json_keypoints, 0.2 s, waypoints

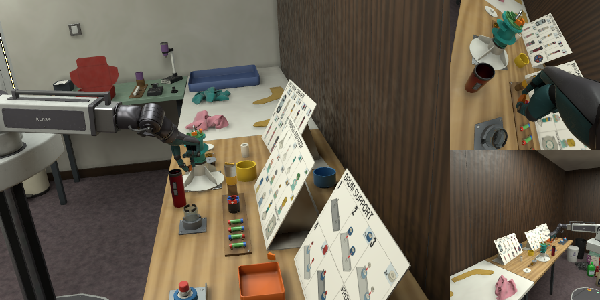R 599 219 942, 13 -4 -99, 33 94 0, 1, tips 15 33 121, 16 66 122, 7 33 74, -8 29 67, -17 31 59. Base. Camera 1253 -1065 1555, -35 86 -37, 94 33 -10
{"arm": {"points": [584.1, 224.1, 1060.9, 595.9, 209.3, 941.9, 602.9, 229.4, 942.0], "thumb": [15.2, 33.1, 121.5], "index": [15.7, 65.7, 122.4], "middle": [6.7, 33.0, 74.5], "ring": [-7.8, 29.0, 66.9], "little": [-16.9, 31.0, 59.3]}, "base": [0.0, 0.0, 0.000]}

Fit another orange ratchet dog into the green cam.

{"arm": {"points": [564.3, 277.0, 1082.9, 577.4, 265.4, 963.8, 580.6, 285.2, 963.9], "thumb": [15.9, 37.2, 120.3], "index": [16.2, 62.3, 121.7], "middle": [6.6, 32.9, 74.6], "ring": [-8.0, 29.1, 65.2], "little": [-16.2, 31.0, 60.2]}}
